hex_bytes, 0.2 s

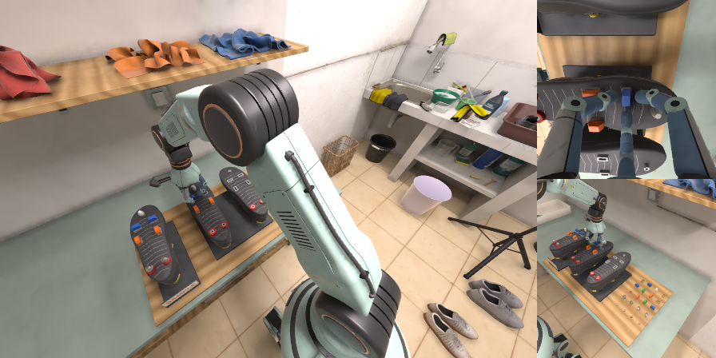R -280 535 394, -6 99 -8, -13 7 99, 30, tips 0 -23 146, 19 11 146, -19 12 146. Base. Camera 714, 0 75 67, 100 0 0

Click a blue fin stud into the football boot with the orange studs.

8527C978C7B67BF800C7E800800800800800800800800800800800800
